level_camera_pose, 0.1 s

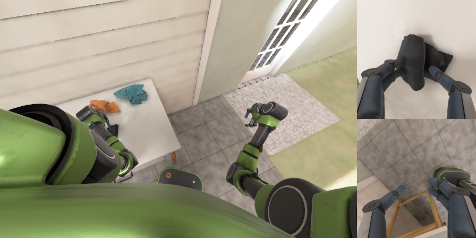R 459 699 370, 0 100 0, -8 0 -100, 45, tips 0 -32 145, 12 31 147, -12 31 147. L -504 798 341, 8 96 -27, -27 28 92, 50, tips 0 34 146, 12 -33 147, -12 -33 147. Base. Camera 1645, 0 88 48, 100 0 0
R615675343500600500492500400045t500500500i500500500m500500500 L374699335508596473473528592050t500500500i500500500m500500500 B500500500

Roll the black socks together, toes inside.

L374699336503600491472510595051
